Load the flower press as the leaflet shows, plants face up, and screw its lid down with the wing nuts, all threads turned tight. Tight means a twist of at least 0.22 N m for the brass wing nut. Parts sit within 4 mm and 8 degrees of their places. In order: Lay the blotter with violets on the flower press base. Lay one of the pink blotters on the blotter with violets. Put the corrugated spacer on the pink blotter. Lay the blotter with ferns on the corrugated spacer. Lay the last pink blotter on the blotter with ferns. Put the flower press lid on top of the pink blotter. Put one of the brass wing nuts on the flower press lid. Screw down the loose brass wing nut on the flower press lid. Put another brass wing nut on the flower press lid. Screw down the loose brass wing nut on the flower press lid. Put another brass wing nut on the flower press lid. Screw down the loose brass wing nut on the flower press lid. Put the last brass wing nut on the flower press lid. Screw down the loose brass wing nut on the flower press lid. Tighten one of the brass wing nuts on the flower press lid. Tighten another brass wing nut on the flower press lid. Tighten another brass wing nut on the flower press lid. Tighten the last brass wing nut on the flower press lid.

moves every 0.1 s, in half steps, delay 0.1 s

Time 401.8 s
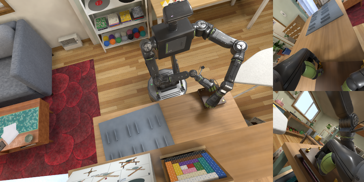C565 R617827391547579460560439449000t521544580i517548625m506544574r490540567l478538560e503816417 L599825361500600500578500563008t515470625i515437625m506457575r490460566l479461560e650758441

Ri500497499 L499500502501592498500m500500499e438562451
L498500503501600498500i500503500
L498498503501598498500t500502500i500500499
L499492502500536500500
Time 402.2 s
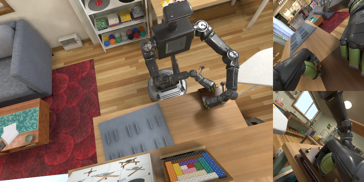C565 R617827391547579460560439449000t521544580i517548625m506544574r490540567l478538560e503816417 L599825361500600500600500499008t515470625i515438626m506457574r490460566l479461560e638770432

L501486503500456500500i500498500
L506480506498412499500e586488568
Ri501495498 L502476504498406499500i500498501e579456566
L497474501499408502500e559424546
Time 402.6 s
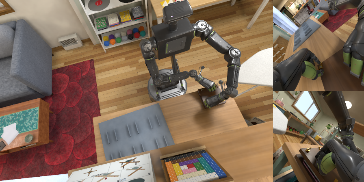C565 R617827391547579460560439449000t521544580i517549625m506544574r490540567l478538560e503816417 L599822361501600500596499530011t515472625i515436625m506457574r490460566l479461560e642769435

L496484500498420503500i500499500e537414528
Ri501494498e499500502 L497492501499434502500e517420514
L499498502499442502500e502432504
L499498502499444502500
